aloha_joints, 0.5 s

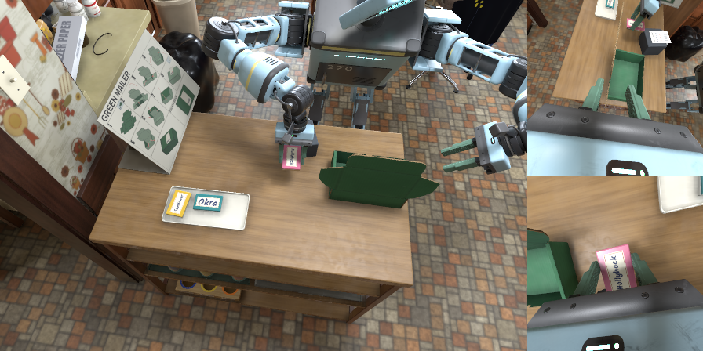R joints 150 39 -114 107 95 -71 62, 555 -185 976, 31 1 -95, 5 -100 1, 56. L joints 141 37 -89 56 138 -91 -63, 616 210 1149, -1 -71 -70, -100 2 -1, 40. Torso joints 358. Base. Camera 1161 -164 1879, -51 -9 -86, -16 99 -2
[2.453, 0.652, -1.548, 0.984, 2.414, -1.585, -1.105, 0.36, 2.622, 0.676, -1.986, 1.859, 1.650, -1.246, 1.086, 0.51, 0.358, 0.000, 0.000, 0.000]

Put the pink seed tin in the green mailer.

[2.456, 0.652, -1.548, 0.984, 2.414, -1.586, -1.103, 0.36, 2.578, 0.290, -1.919, 1.661, 1.704, -1.254, 1.294, 0.40, 0.358, 0.000, 0.000, 0.000]
